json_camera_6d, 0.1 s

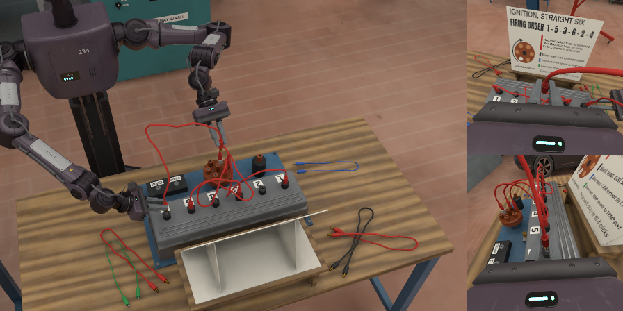R -237 167 1696, 82 12 56, 32 72 -62, 14. L -42 -44 1621, 32 95 -3, -92 30 -27, 14. Base. Camera 1590, 1 -65 -76
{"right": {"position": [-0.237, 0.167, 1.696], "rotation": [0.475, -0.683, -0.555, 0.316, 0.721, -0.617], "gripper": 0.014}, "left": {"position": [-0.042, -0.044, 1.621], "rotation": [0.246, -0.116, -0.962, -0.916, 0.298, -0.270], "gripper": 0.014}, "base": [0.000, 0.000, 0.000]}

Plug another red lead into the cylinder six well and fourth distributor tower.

{"right": {"position": [-0.238, 0.169, 1.698], "rotation": [0.475, -0.683, -0.555, 0.316, 0.721, -0.617], "gripper": 0.000}, "left": {"position": [-0.041, -0.044, 1.620], "rotation": [0.246, -0.117, -0.962, -0.915, 0.298, -0.270], "gripper": 0.000}, "base": [0.000, 0.000, 0.000]}
